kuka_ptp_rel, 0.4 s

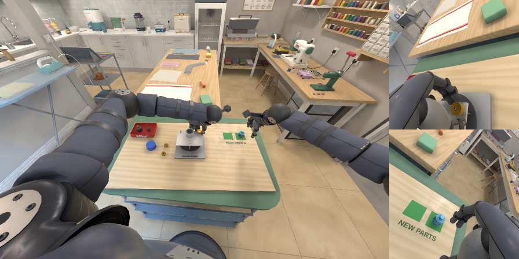R joints 81 25 -89 79 -124 58 -132, 667 -68 162, 0 0 -100, 97 26 0, 59, tips 14 9 124, 24 84 126, 6 83 125, -10 40 66, -21 39 59. L joints 85 30 -102 92 52 -95 121, 590 189 132, 1 0 -100, -57 -82 0, 28, tips 15 -25 124, 24 -68 125, 6 -68 125, -10 -41 66, -22 -39 60. Torso joints 794. Base. Head 22 46. Camera 126 30 646, 65 26 -72, 38 -93 0

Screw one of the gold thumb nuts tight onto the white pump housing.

R: PTP_REL {A1 -0.09, A2 0.02, A3 0.00, A4 -0.17, A5 0.05, A6 -0.17, A7 -0.14}
R: GRIP(58.9)
L: PTP_REL {A1 -0.32, A2 -0.72, A3 0.35, A4 -1.00, A5 0.53, A6 -1.10, A7 1.37}
L: GRIP(27.7)
